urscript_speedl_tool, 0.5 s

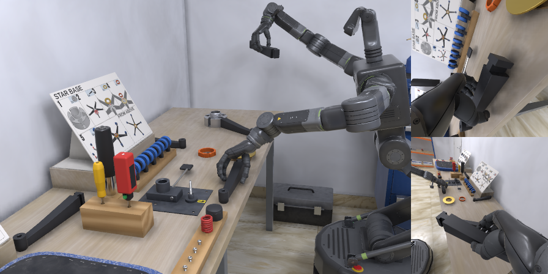R 288 220 2008, 17 92 -34, -88 -1 -47, 27, tips 17 27 124, 21 70 125, 4 68 125, -12 66 121, -28 65 109. L 71 570 1226, -19 86 -46, 92 0 -39, 49, tips 15 -14 124, 21 -79 125, 4 -79 126, -12 -79 121, -28 -81 109. Base. Camera 591, -1 32 95, 100 4 0

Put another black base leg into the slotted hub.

speedl(in_tool([0.000, 0.000, 0.000, 0.00, 0.00, 0.00]), a=5) # right
rq_move(223) # right
set_thumb([0.000, 0.000, 0.000]) # right
set_index([0.000, 0.000, 0.000]) # right
set_middle([0.000, 0.000, 0.000]) # right
set_ring([0.000, 0.000, 0.000]) # right
set_little([0.000, 0.000, 0.000]) # right
speedl(in_tool([0.000, 0.000, 0.000, 0.00, 0.00, 0.00]), a=5) # left
rq_move(166) # left
set_thumb([0.000, -0.016, 0.000]) # left
set_index([0.002, 0.016, 0.000]) # left
set_middle([0.000, 0.021, 0.000]) # left
set_ring([0.000, 0.018, 0.000]) # left
set_little([0.000, 0.023, 0.000]) # left
set_base([0.000, 0.000, 0.000])
